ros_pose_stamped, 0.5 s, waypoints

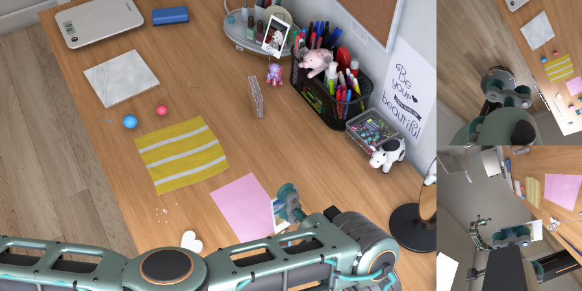R 381 -676 962, 61 78 -16, -11 -12 -99, 0. L 556 -31 1124, 0 0 -100, 0 -100 0, 40. Camera -65 -769 1707, 55 25 -79, 33 -94 -7
right_pose: {position: {x: 0.3806, y: -0.6757, z: 0.9624}, orientation: {x: -0.719, y: 0.252, z: -0.207, w: 0.614}}
right_gripper: {position: 0.0000}
left_pose: {position: {x: 0.5561, y: -0.0311, z: 1.1241}, orientation: {x: -1.000, y: 0.000, z: 0.000, w: 0.000}}
left_gripper: {position: 0.0400}

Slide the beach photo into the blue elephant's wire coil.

right_pose: {position: {x: 0.3786, y: -0.6749, z: 0.9596}, orientation: {x: -0.717, y: 0.250, z: -0.208, w: 0.616}}
left_pose: {position: {x: 0.5557, y: -0.0315, z: 1.1244}, orientation: {x: -1.000, y: 0.000, z: 0.000, w: 0.000}}
